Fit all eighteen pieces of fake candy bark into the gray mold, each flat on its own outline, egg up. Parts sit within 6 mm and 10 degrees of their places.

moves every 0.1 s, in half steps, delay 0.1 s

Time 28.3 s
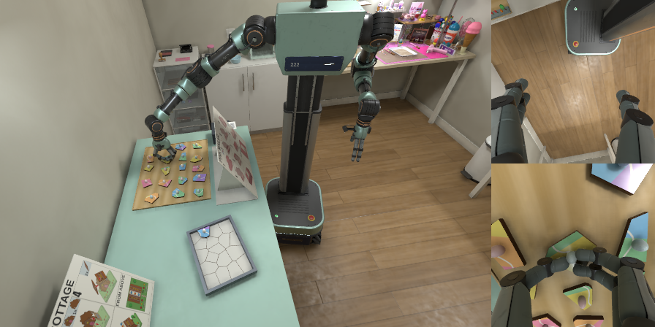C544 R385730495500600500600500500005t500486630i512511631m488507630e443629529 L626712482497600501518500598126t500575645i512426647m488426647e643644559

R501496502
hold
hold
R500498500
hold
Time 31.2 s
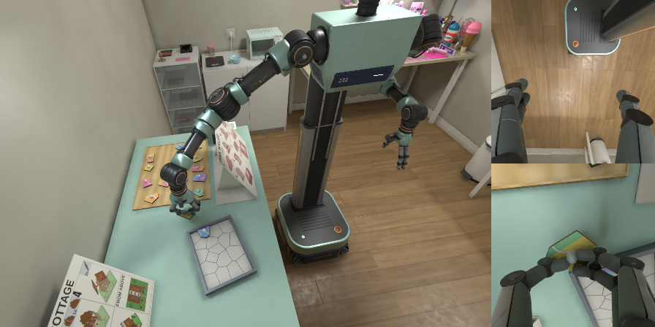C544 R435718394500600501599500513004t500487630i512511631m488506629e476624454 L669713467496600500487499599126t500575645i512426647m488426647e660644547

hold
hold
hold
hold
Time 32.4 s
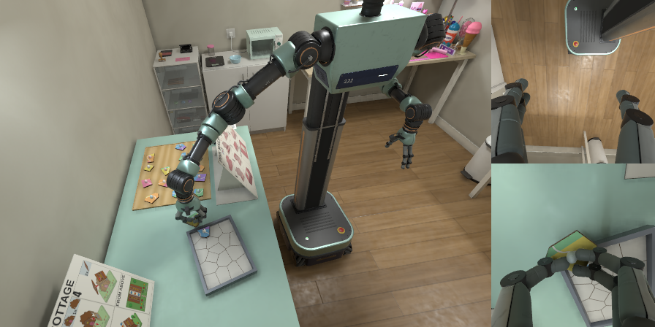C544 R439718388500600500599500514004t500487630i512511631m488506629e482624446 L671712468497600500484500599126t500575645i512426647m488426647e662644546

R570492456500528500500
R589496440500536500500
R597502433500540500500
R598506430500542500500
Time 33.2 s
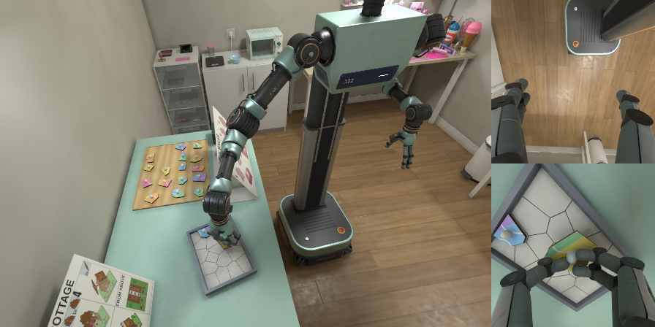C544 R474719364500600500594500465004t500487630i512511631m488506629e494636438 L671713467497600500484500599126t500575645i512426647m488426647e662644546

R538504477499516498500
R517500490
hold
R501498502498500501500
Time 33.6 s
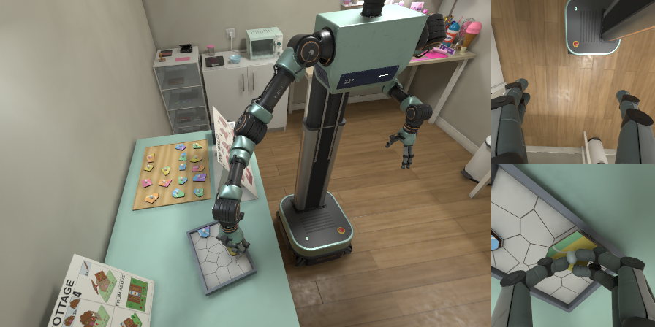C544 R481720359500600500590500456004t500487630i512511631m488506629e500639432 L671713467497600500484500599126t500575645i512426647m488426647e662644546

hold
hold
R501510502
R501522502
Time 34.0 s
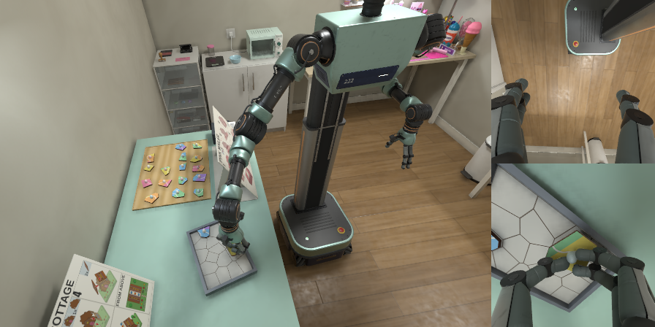C544 R480720359500600499590500456004t500487630i512511631m488506629e500639433 L671713468497600500484500599126t500575645i512426647m488426647e662644546

R502526504
R501518502500502500500
R503508501
hold
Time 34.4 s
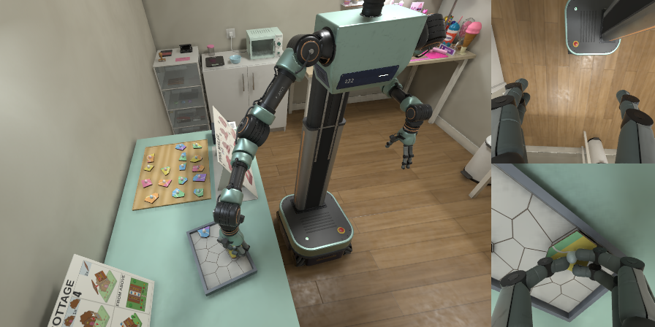C544 R480726359500600500589499455004t500487630i512511631m488506629e503640431 L671713467497600500484500599126t500575645i512426647m488426647e662644546

hold
R499500503
R499504503501498502500
R501506502
R503508501
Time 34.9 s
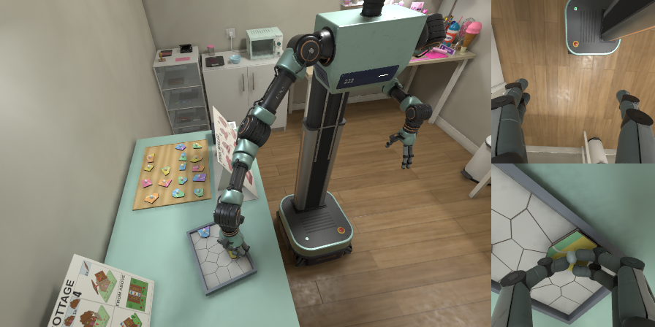C544 R480727359500600500590500456004t500487630i512511631m488506629e504640430 L671712468497600500484500599126t500575645i512426647m488426647e662644546

R501508502
R501508502
Rt500503499i500495497
hold
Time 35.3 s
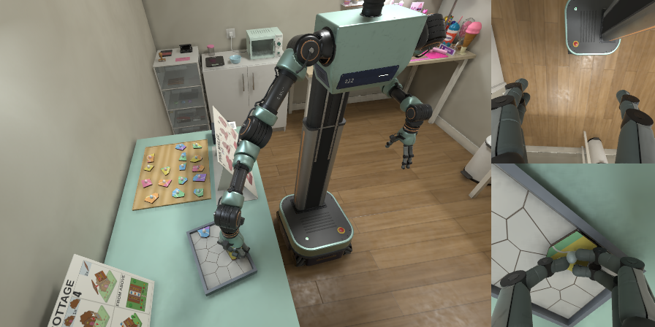C544 R480729359500600500590500456004t500487629i512511631m488506629e505640428 L671713468497600500484500599126t500575645i512426647m488426647e662644546

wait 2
Rt500502499i500496498
R502500504t500501500i500499500
Rt500499500i500501500m500501500
Rt500498500i500502500m500502500
Rt500496500i500504500m500504500
Rt500495500i500505500m500505500
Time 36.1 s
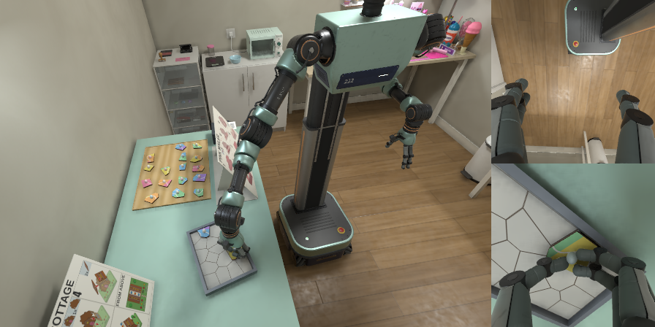C544 R480729359500600500590500456006t500486630i512512631m488506629e505640428 L671713468497600500484500599126t500575645i512426647m488426647e662644546

Rt500490500i500510500m500512501
Rt500490500i500510500m500511501
Rt500491500i500506500m500509501
Ri500502500
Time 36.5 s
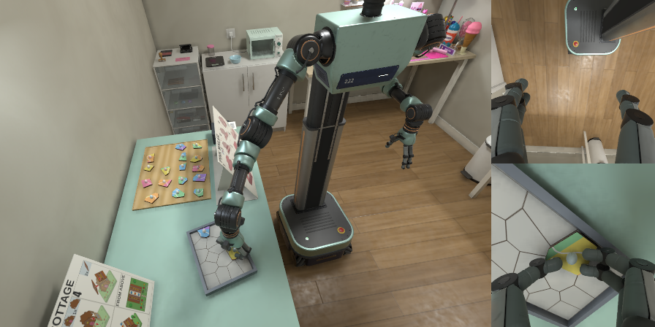C544 R480729359500600500590500456026t500476629i512521631m488518630e505640428 L671713468497600500484500599126t500575645i512426647m488426647e662644546

Rt500500501i500499500
Rt500503500
Rt500504500
Rt500503500
R503492501t500503500
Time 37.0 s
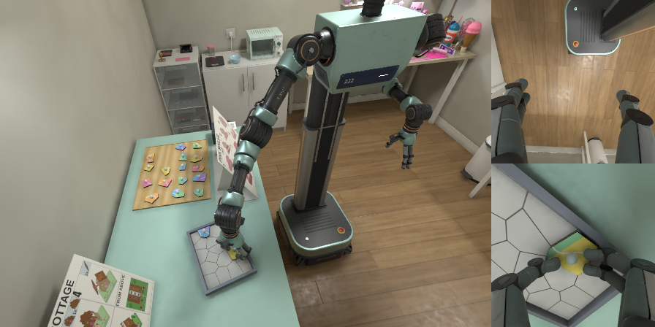C544 R480729359500600500590500456029t500475630i512521631m488520630e505640428 L671713468497600500484500599126t500575645i512426647m488426647e662644546

R503478501
R499462503t500501500
R486456508497506499500
R471458518496512500500
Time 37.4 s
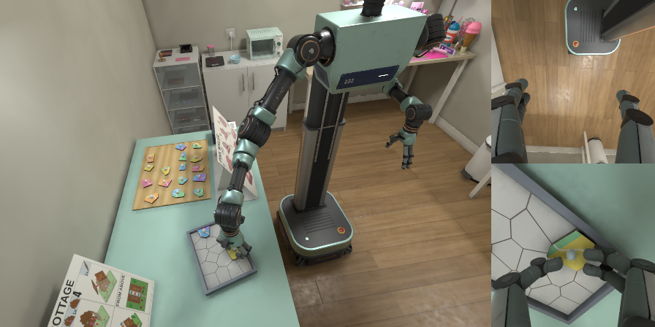C544 R480726359500600500590500456026t500478630i512521630m488520630e503640431 L671713467497600500484500599126t500575645i512426647m488426647e662644546

R452468530491522500500
R433476541487530501500
R414480552486538502500
R403482558484542503500
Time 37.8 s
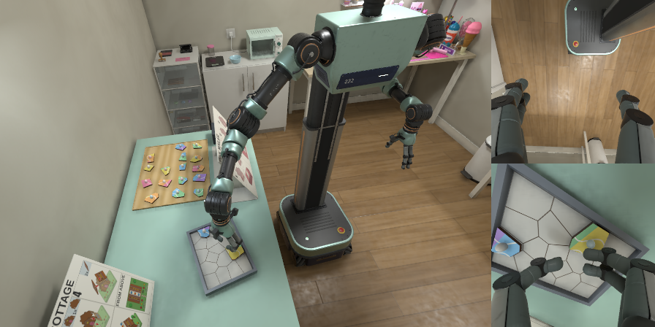C544 R471719364499600495582498443025t500478630i512521631m488520630e492635440 L671713467497600500484500599126t500575645i512426647m488426647e662644546

R400488565482544504500
R399492567483546506500
R400498571482546508500
R405502571483546510500
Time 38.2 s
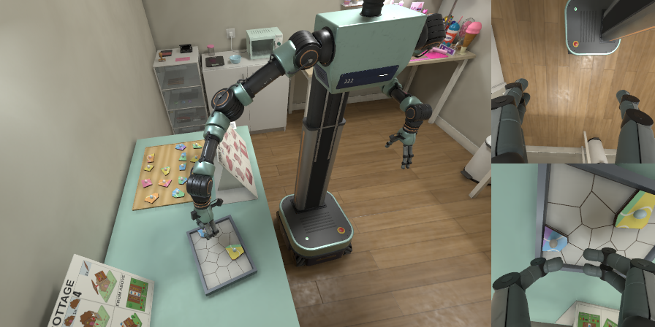C544 R450717376493598484561492422025t500478630i512521631m488520630e479623452 L671712468497600500484500599126t500575645i512426647m488426647e662644546

R407508572483546512500
R407510572486546513500
R418510567489540514500
R432508559490536513500
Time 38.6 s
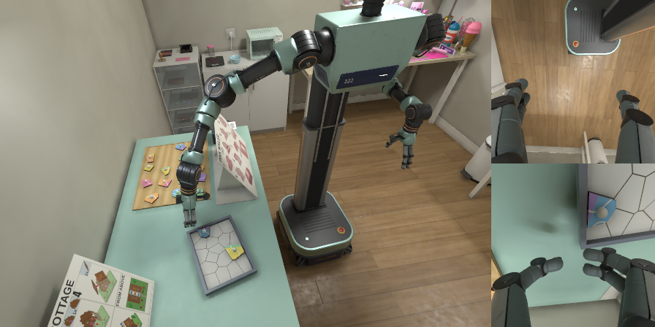C544 R433718389481596478537486408025t500478630i512521631m488520630e474614458 L671712468497600500484500599126t500575645i512426647m488426647e662644546

R452506544491526510500
R467504530494518507500
R486500513
R498498505
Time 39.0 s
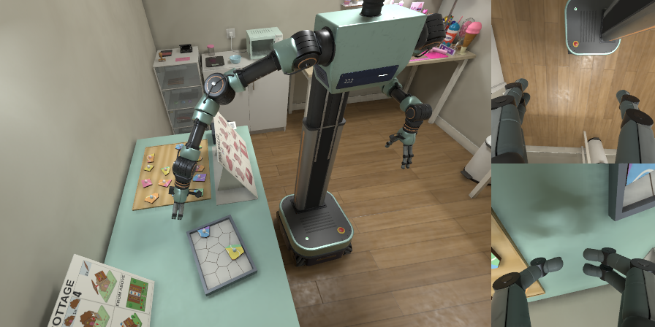C544 R419720400468592477516481403025t500478630i512521631m488520630e474614461 L671712468497600500484500599126t500575645i512426647m488426647e662644546

R503498501
hold
hold
B494495495
B485487486
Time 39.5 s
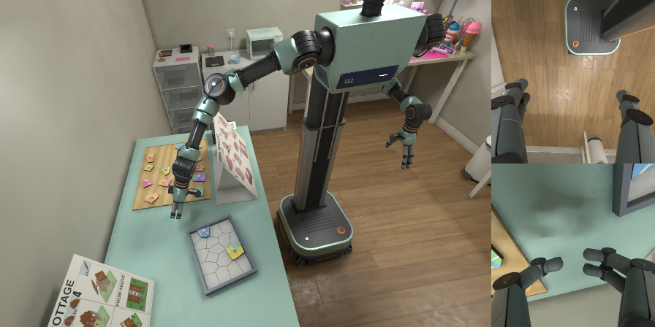C544 R418720401467592477515482403025t500478630i512521631m488520630e474614462 L671712468497600500484500599126t500575645i512426647m488426647e662644546

B473476476
B463468468
B455462461
B452460458
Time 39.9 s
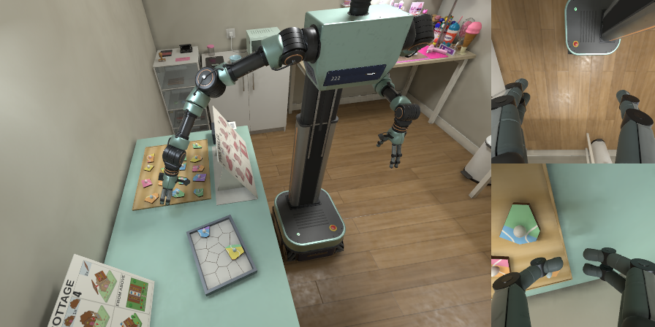C544 R404719418465592480509482402025t500478630i512521631m488520630e462614477 L661713470496600500490499600126t500575645i512426647m488426647e655644550

B451459457
B453461458
B460467464
B467472469
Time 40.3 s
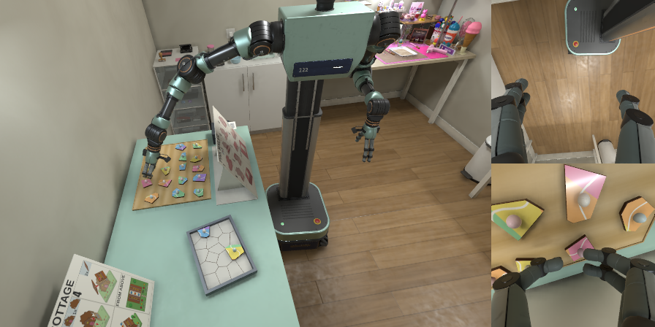C544 R374721460464592483498481402025t500478630i512521630m488520630e441614509 L635712481497600500502500600126t500575645i512426647m488426647e641644559

B478481479
B489490489
hold
hold
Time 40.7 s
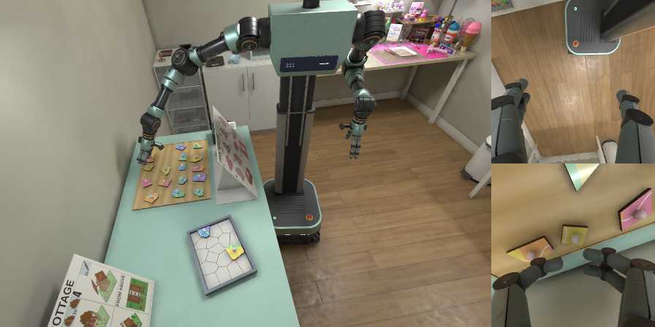C544 R361720484463592486491481402025t500478630i512521630m488520630e431614529 L623712487497600500509500600126t500575645i512426647m488426647e635644564

hold
hold
hold
hold
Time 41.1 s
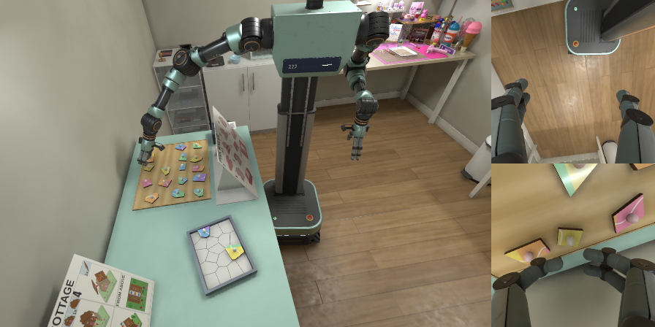C544 R363720482463592486491482402025t500478630i512521631m488520630e431614528 L625713486497600501509500600126t500575645i512426647m488426647e634644564

hold
hold
hold
R501504493t500505500i500495500m500495500
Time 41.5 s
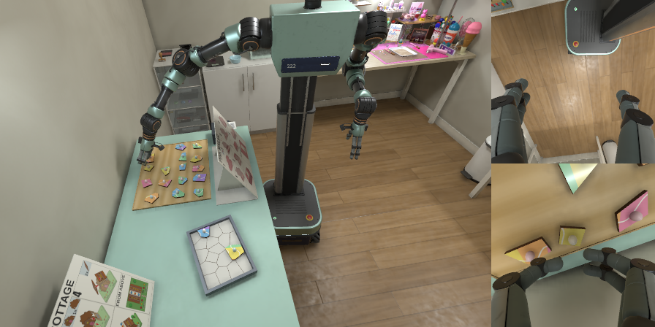C544 R362720483463592486491481402025t500478630i512521631m488520630e431614528 L624712486497600500509500600126t500575645i512426647m488426647e634644564

R500516489501498502500
R500532489i500495500
R500538496t500503500i500495500m500495500
R503534497t500503500i500495500m500495500
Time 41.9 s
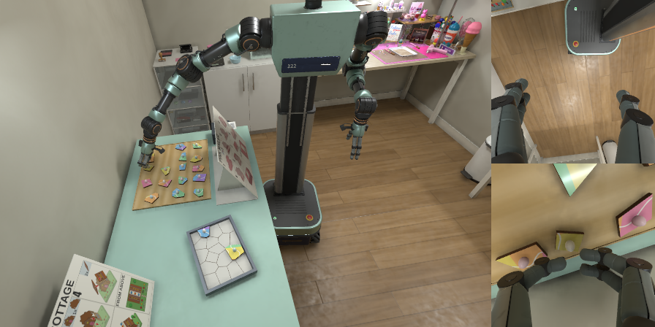C544 R362725481462592486492482402016t500483630i512516631m488516630e434620527 L624712486497600500509500600126t500575645i512426647m488426647e634644564

R504520498i500495500
R503508501t500503500i500495500m500495500
R501502502500500500500t500504500i500495500m500495500
Rt500499500i500499500
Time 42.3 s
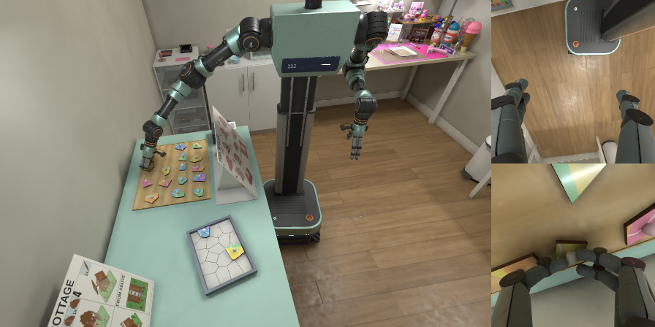C544 R362729481462592486492482402008t500486630i512511631m488511630e437627523 L624712486497600501509500600126t500575645i512426647m488426647e634644564

R503498501i500500499m500495500
Rt500501499i500499499m500501500
Rt500504498i500497499m500500499
R500496500t500505498m500500499
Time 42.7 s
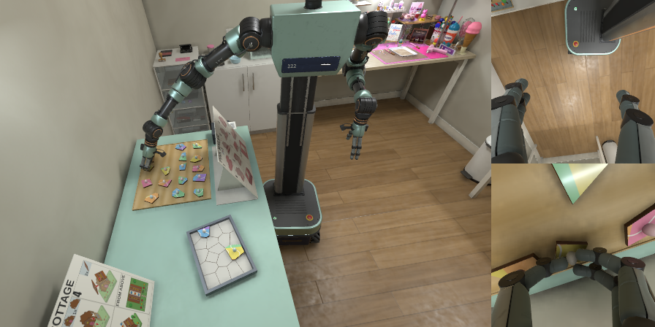C544 R362729481463592486492482402007t500485630i512511631m488507630e437627523 L624712486497600500509500600126t500575645i512426647m488426647e634644564

R500484500i500496499
R503472501
R510460498500508500500i500495498m500499500
R521454493500520500500
